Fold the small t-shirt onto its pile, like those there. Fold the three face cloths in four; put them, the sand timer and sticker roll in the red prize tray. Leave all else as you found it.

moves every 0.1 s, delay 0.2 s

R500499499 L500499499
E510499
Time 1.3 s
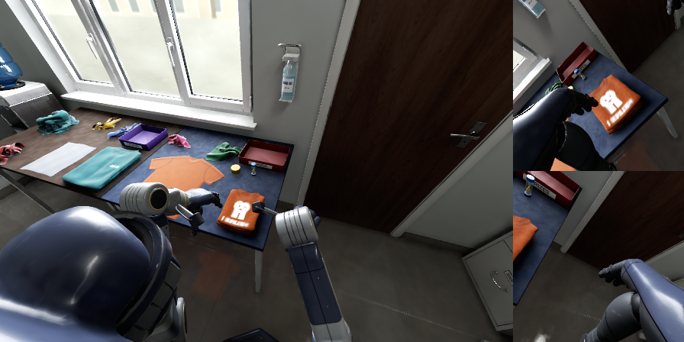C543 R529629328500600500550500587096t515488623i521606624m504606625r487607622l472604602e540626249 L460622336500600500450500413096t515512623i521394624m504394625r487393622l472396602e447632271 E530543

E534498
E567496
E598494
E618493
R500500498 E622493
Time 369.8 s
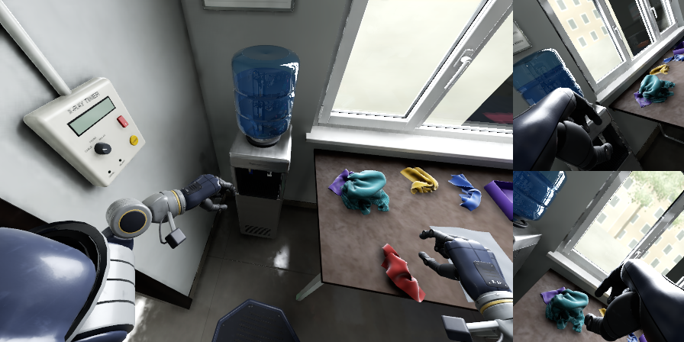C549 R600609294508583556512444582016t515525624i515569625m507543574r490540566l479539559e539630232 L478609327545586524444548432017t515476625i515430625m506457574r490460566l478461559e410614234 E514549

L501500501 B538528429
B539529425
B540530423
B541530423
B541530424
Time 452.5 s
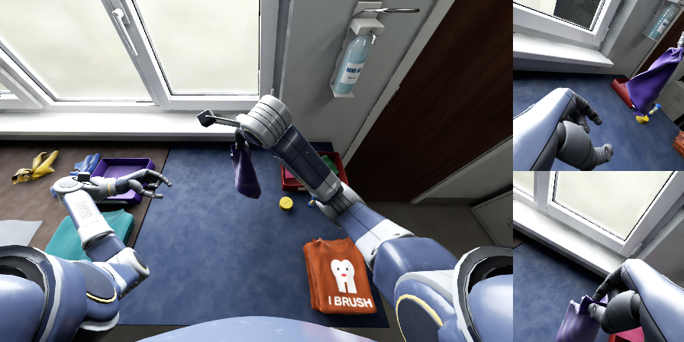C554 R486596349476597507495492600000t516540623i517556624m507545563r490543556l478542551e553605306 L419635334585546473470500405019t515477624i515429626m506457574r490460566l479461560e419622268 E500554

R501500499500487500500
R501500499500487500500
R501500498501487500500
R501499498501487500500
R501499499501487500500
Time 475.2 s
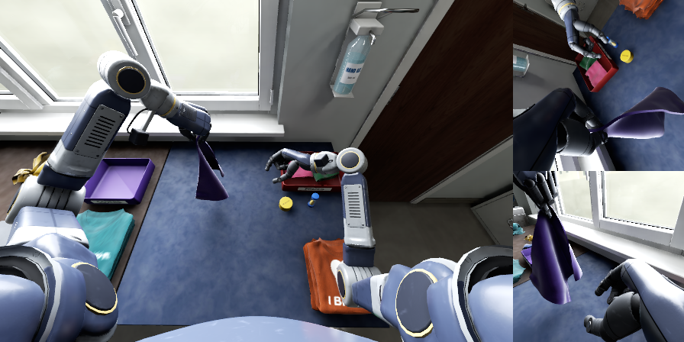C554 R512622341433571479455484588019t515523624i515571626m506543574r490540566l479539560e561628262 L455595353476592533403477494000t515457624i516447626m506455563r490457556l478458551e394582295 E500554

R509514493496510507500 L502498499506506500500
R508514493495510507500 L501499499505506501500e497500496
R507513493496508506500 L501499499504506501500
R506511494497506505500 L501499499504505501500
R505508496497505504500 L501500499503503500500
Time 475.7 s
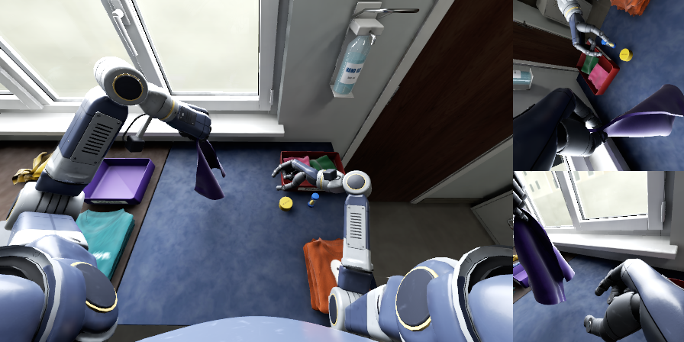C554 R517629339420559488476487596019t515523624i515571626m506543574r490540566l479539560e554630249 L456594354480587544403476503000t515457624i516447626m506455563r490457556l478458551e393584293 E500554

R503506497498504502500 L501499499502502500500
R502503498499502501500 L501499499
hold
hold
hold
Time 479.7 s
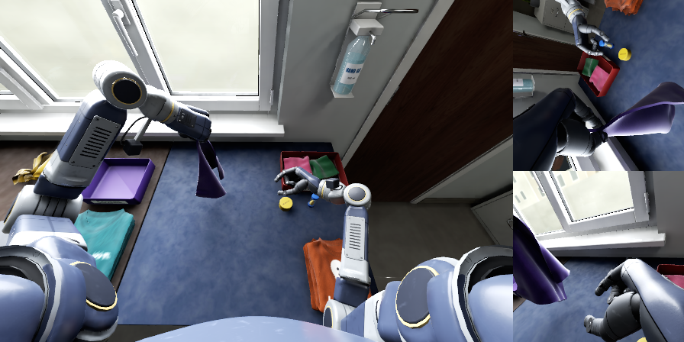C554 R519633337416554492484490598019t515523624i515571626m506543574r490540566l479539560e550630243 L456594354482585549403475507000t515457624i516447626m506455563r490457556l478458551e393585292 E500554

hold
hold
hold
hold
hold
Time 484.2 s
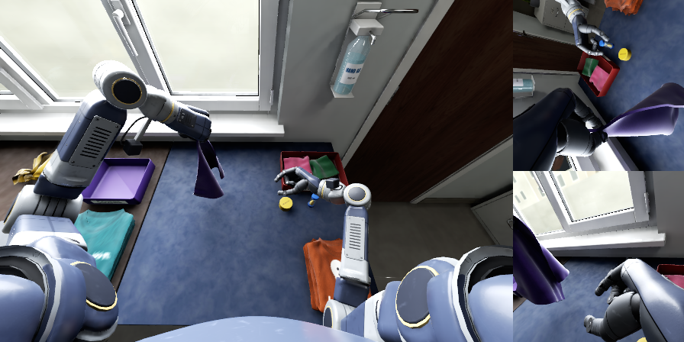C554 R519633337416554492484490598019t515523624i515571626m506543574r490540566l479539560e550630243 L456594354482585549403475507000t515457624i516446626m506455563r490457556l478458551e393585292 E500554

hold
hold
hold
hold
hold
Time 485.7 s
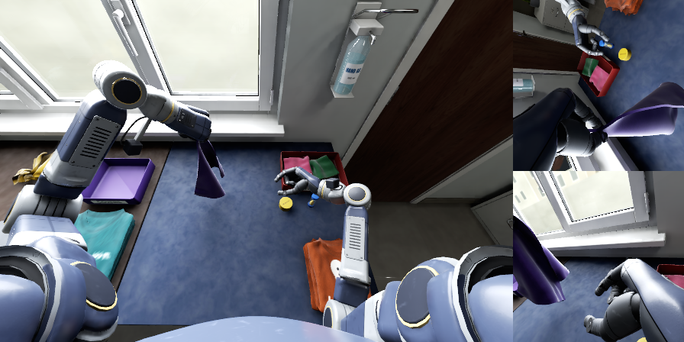C554 R519633337416554492484490598019t515523624i515571626m506543574r490540566l479539560e550630243 L456594354482585549403475507000t515457624i516446626m506455563r490457556l478458551e393585292 E500554

hold
hold
L501499499500498500500
R500499499500501500500 L500499499500496500500
R499500499500502501500 L500499499500494500500
R498500498500502501500 L500499499500491500500
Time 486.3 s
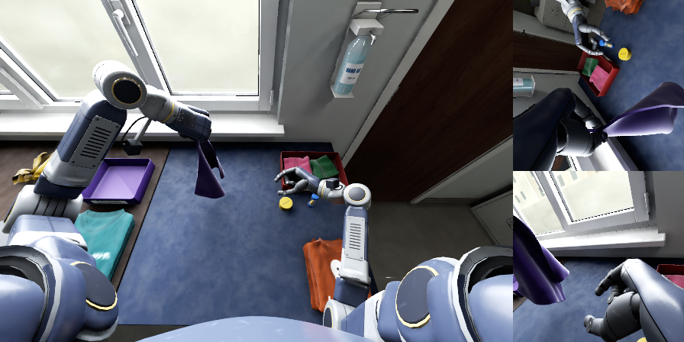C554 R519633337416554492484490598019t515523624i515571626m506543574r490540566l479539560e550630243 L456594354481585549403475506000t515457624i516446626m506455563r490457556l478458551e393585292 E500554

R498500498500503501500 L500499499500489500500
R498501498500503501500 L500499499500487500500
R497501499500503501500 L500499499500486500500
R497500499499503501500 L500499499500485500500
R498500498499504502500 L499499499500485500500
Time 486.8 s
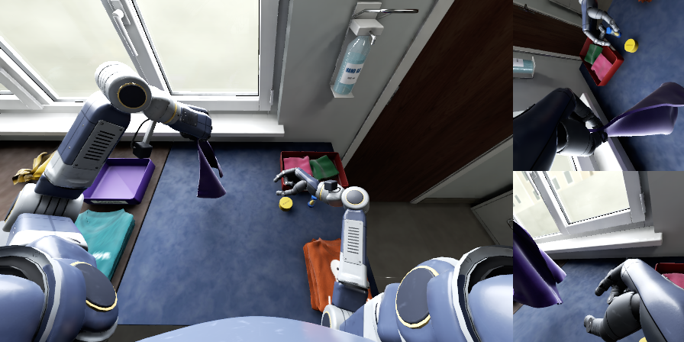C554 R518634337415552496489490599019t515523624i515571626m506543574r490540566l479539560e548630241 L455594354473586544404476489000t515457624i516447626m506455563r490457556l478458551e393584293 E500554

R498500498500504502500 L499499499500486500500
R497500498500503501500 L500499499500486500500e501494505
R497500499500503501500 L500499499500486500500
R498501499500503501500 L500499499500485500500
R498501498500503501500 L500500498500485500500
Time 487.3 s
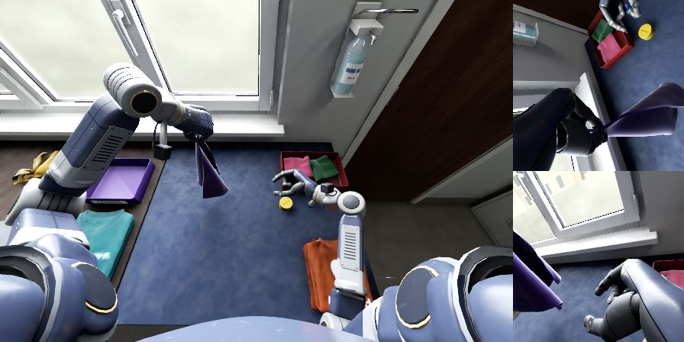C554 R516634337414550501496491600019t515523624i515571626m506543574r490540566l479539560e546629237 L454594354462586535410476463000t515457624i516447626m506455563r490457556l478458551e394582295 E500554

R498500498500504501500 L500499498500486500500
R497500499500504502500 L499499498499486500500
R497501499499503502500 L499499499499486499500
R498501499499503501500 L500499499500486500500
R498500498500504501500 L500499499500486500500
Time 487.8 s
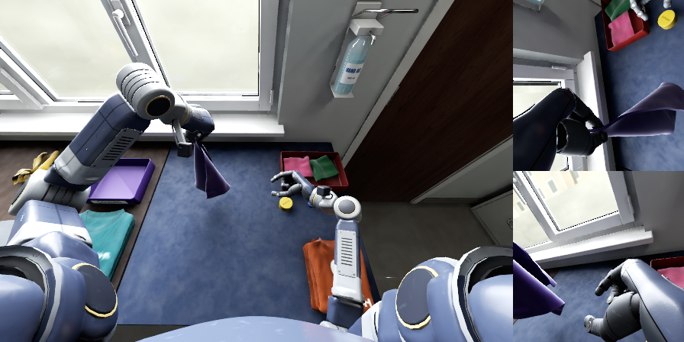C554 R514634337413548506503491600019t515523624i515571626m506543574r490540566l479539560e543628233 L453594353455586522424476440000t515457624i517447626m506455563r490457556l478458551e396581299 E500554

R497500498500504501500 L500499499500485500500e504492508
R497500499500503501500 L500499498500485500500e501487507
R497501498500503501500 L500499498500486500500e499484506
R498501498500503501500 L500499499500486500500e498480506
R498500499500503502500 L499500499499486500500e499480506
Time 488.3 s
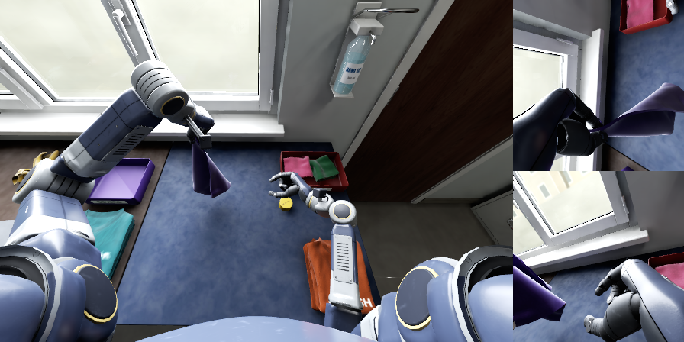C554 R513634337412546511509493599019t515523624i515571626m506543574r490540566l479539560e541627230 L453594353451587509443476422000t515457624i517447626m506455563r490457556l478458551e399577303 E500554

R498500499499504502500 L499499498499486500500e501481506
R498501498499504501500 L500499498500485499500e500479505
R497501498500503501500 L500499498501486499500e500480504
R497500498500503501500e493497496 L500499498500486499500e502481505
R497500499500503501500 L500499498500486500500e503482505
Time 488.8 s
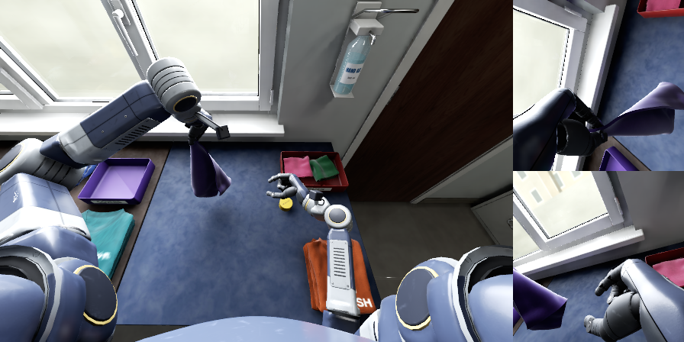C554 R511635337412544517516494599019t515523624i515571626m506543574r490540566l479539560e539626227 L452594352451587495466476409000t515457624i517447626m506455563r490457556l478458551e398566306 E500554

R498500499500504501500 L499499498500486500500e505481505
R498500499500504501500 L499499498500485499500e504482504
R498500498500503501500 L499499498501485499500e504481503
R497502498499503502500 L500500497501486500500e505479503
R497501498499503502500 L500499497500486500500e505482503
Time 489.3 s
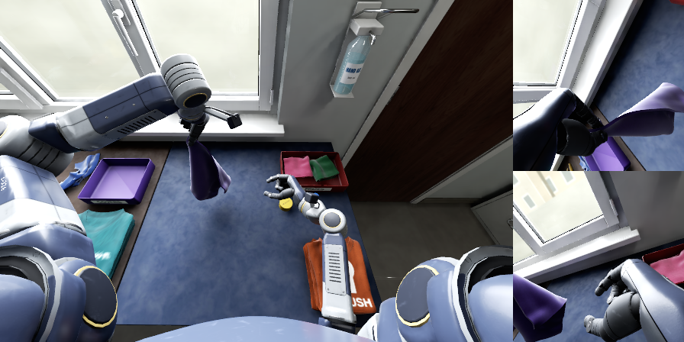C554 R510635337412543522522495597019t515523624i515571626m506543574r490540566l479539560e536624224 L452594351456588482491476403000t515456624i517447626m506455563r490457556l478458551e400556308 E500554

R498500498500503501500 L500499497500486499500e505483502
R498500499500504501500 L499499497500486499500e504483501
R497501499500504501500 L499499497500486500500e507482502
R497500498500503501500e503499495 L499499497500485500500e507482501
R497501498500503501500e506499495 L499499497501485499500e506483500
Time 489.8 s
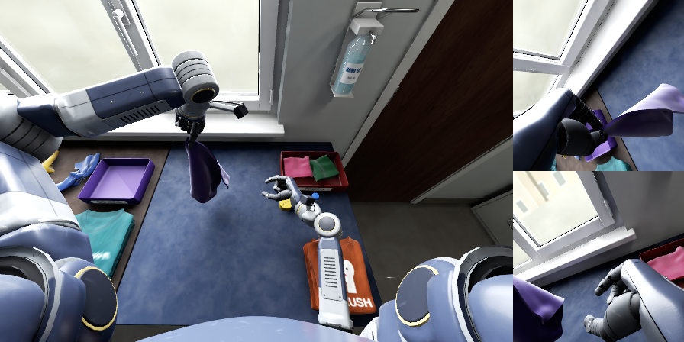C554 R508636337413541527528496596019t515523624i515571626m506543574r490540566l479539560e534622221 L451594349463588471517476404000t515456624i517447626m506455563r490457556l478458551e402545309 E500554

R498500499500503502500e504499496 L500499496501486499500e506483500
R498500499499504502500e500498496 L500499496500486500500e507484500
R497501498499504501500 L499499496500486500500e507486500
R497501498500503501500 L499499496500485499500e505490500
R497500499500503501500 L499499496500485499500e505493501
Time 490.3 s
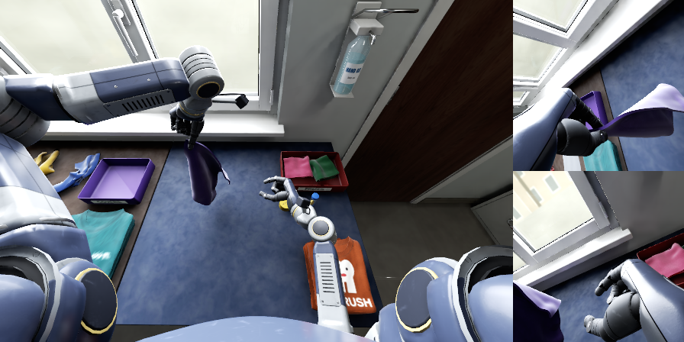C554 R506636337414539533534498594019t515523624i515571626m506543574r490540566l479539560e535621218 L451594348473589463542476413000t515456624i517447626m506455563r490457556l478458551e406536309 E500554

R497500499500503501500 L499499496500486500500e505494501
R498501499500503501500e502499496 L499499495500487500500e505493500
R498501498500503501500e505499496 L500499496500488500500e503495500
R499500498500503501500e505499497 L500499496500489500500
R499500498499502501500 L500499497500492500500
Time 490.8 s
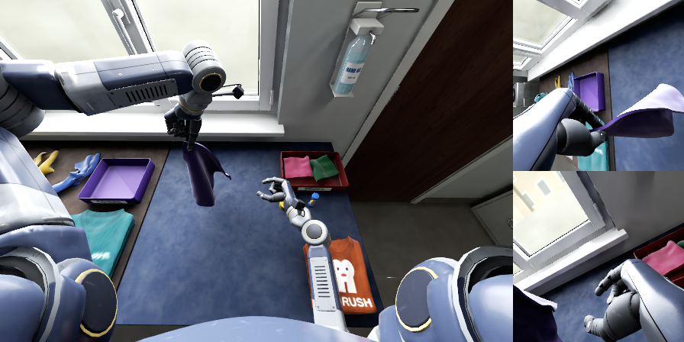C554 R505637337415537538540499592019t515523624i515571626m506543574r490540566l479539560e534620216 L451594346485589457564476427000t515456624i517447626m506455563r490457556l478458551e408531309 E500554

R499500499 L500499498500495499500i510545470
L500499498
L500500498500499500500
hold
L501499499
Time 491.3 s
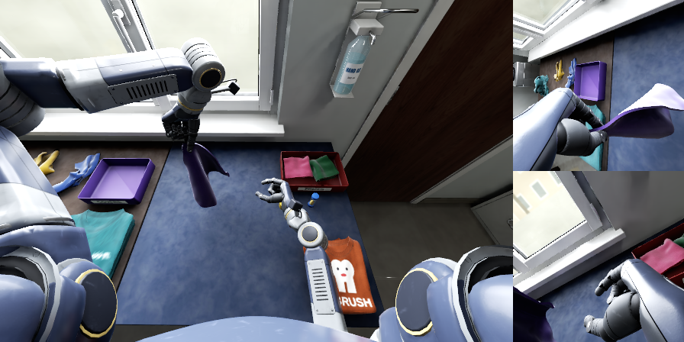C554 R504637337416537540543500590019t515523624i515571626m506543574r490540566l479539560e535620214 L451594345492589456573475436000t515456624i516446626m506455563r490457556l478458551e409531309 E500554

hold
hold
hold
hold
hold
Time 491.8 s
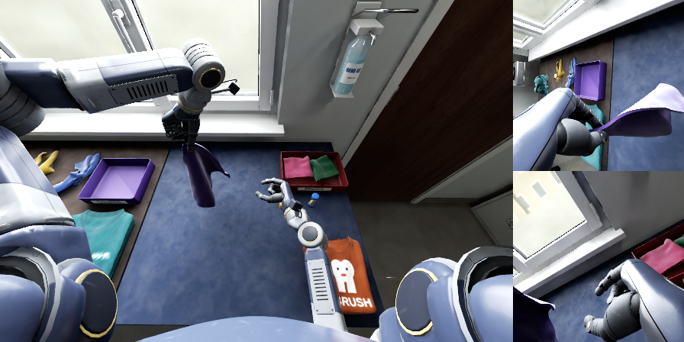C554 R504637337416537540543500590019t515523624i515571626m506543574r490540566l479539560e535620215 L451594345492589456573475436000t515456624i516446626m506455563r490457556l478458551e409531309 E500554

hold
hold
hold
hold
hold
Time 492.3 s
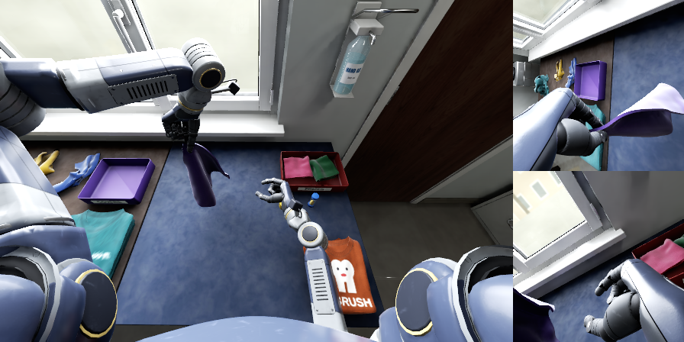C554 R504637337416537540543500590019t515523624i515571626m506543574r490540566l479539560e535620215 L451594345492589456573475436000t515456624i516446626m506455563r490457556l478458551e409531309 E500554

hold
hold
hold
hold
hold
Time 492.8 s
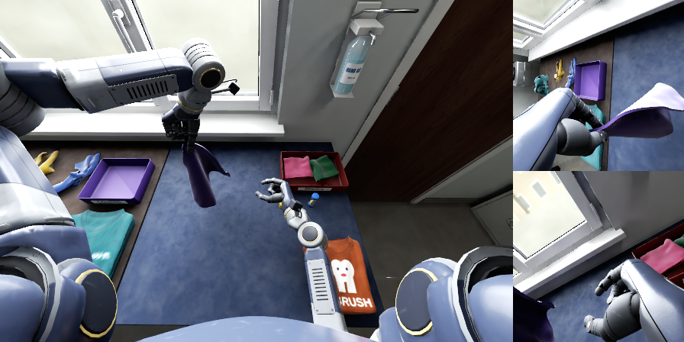C554 R504637337416537540543500590019t515523624i515571626m506543574r490540566l479539560e535620215 L451594345492589456573475436000t515456624i516446626m506455563r490457556l478458551e409531309 E500554

hold
hold
hold
hold
hold
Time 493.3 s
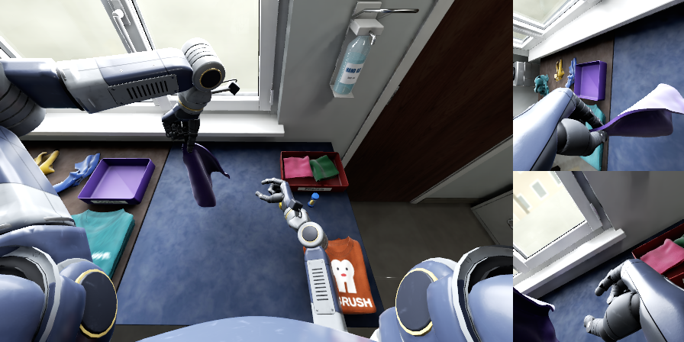C554 R504637337416537540543500590019t515523624i515571626m506543574r490540566l479539560e535620215 L451594345492589456573475436000t515456624i516446626m506455563r490457556l478458551e409531309 E500554

hold
hold
hold
hold
hold
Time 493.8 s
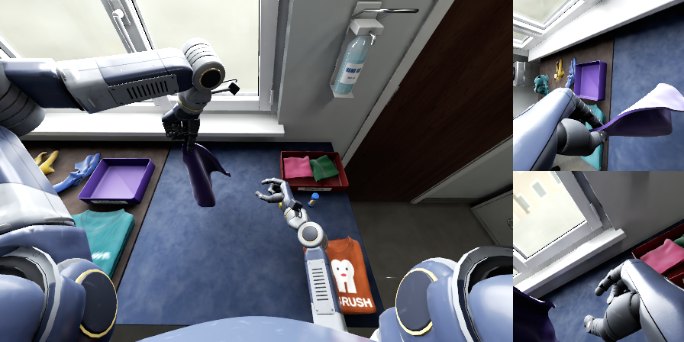C554 R504637337416537540543500590019t515523624i515571626m506543574r490540566l479539560e535620215 L451594345491589456573475436000t515456624i516446626m506455563r490457556l478458551e409531309 E500554

hold
hold
hold
hold
hold
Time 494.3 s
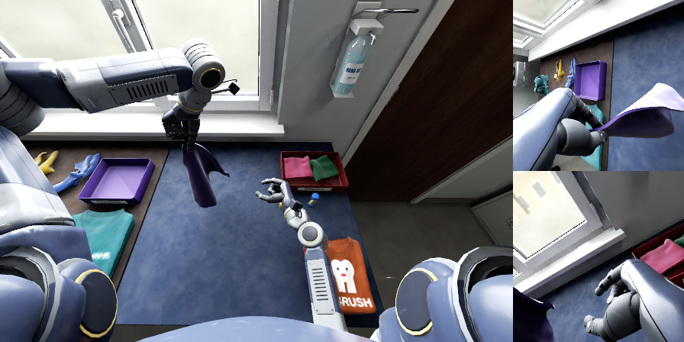C554 R504637337416537540543500590019t515523624i515571626m506543574r490540566l479539560e535620215 L451594345491589456573475436000t515456624i516446626m506455563r490457556l478458551e409531309 E500554

hold
hold
hold
hold
hold
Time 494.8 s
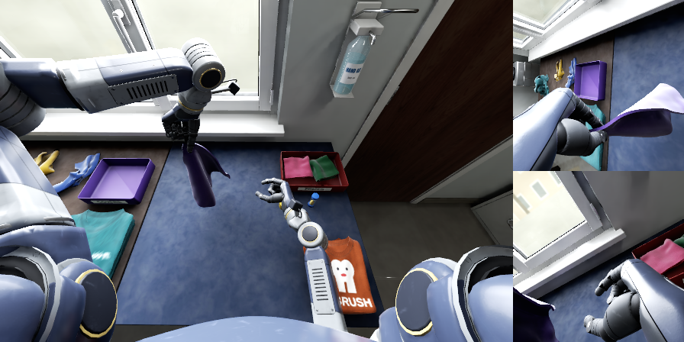C554 R504637337416537540543500590019t515523624i515571626m506543574r490540566l479539560e535620215 L451594345491589456573475436000t515456624i516446626m506455563r490457556l478458551e409531309 E500554

hold
R496500500502501500500
R490500501503502500500
R485500502504503501500
R481500504506504501500
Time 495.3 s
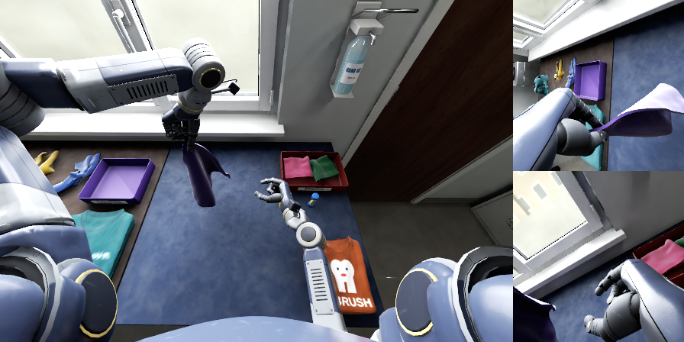C554 R502637337416536541544499590019t515523624i515571626m506543574r490540566l479539560e535620214 L451594345491589456573475436000t515456624i516446626m506455563r490457556l478458551e409531309 E500554

R475502507508505500500
R471503509509507500500
R470503511509507500500
R470503512509506501500
R472502514507505501500
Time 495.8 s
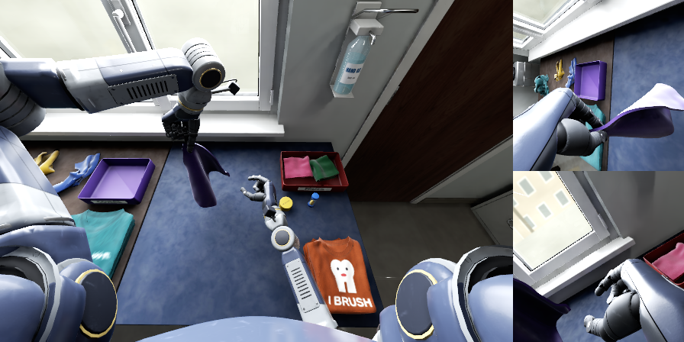C554 R489638342421529553552487585019t515523624i515571626m506543574r490540566l479539560e539622218 L451594345491589456573475436000t515456624i517446626m506455563r490457556l478458551e409531309 E500554

R475503515504503500500
R479503515502502500500
R483503513
R488502510
R492500507
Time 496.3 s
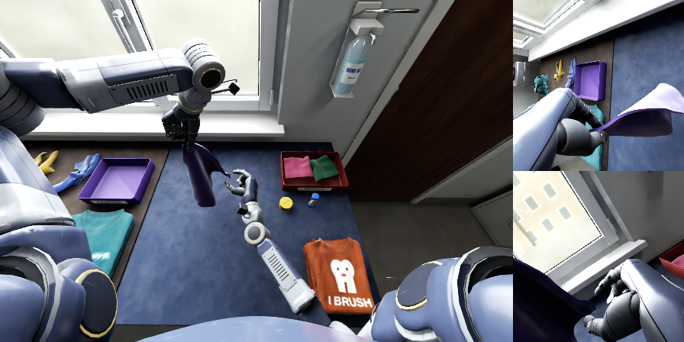C554 R475640350424524561557480579019t515523624i515571626m506543574r490540566l479539560e541627232 L451594345491589456573475436000t515456624i517446626m506455563r490457556l478458551e409531309 E500554

R495499503
hold
hold
hold
hold
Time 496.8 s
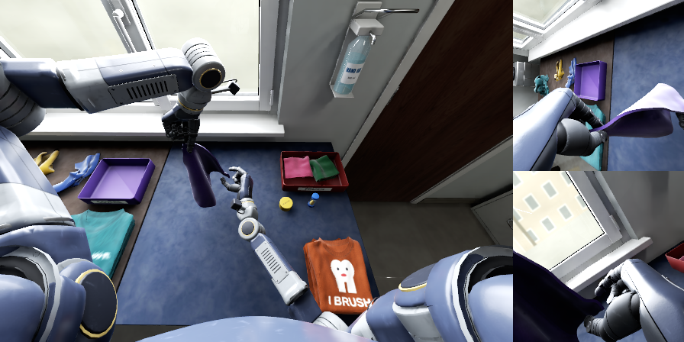C554 R472640353424524561557480579019t515523624i515571626m506543574r490540566l479539560e537628236 L451594345492589456573475436000t515456624i517446626m506455563r490457556l478458551e409531309 E500554

hold
R500499500500499499500t500505500i500494500
R499498501
Rt500505500i500494500
Rt500505500i500494500
Rt500504500i500494500
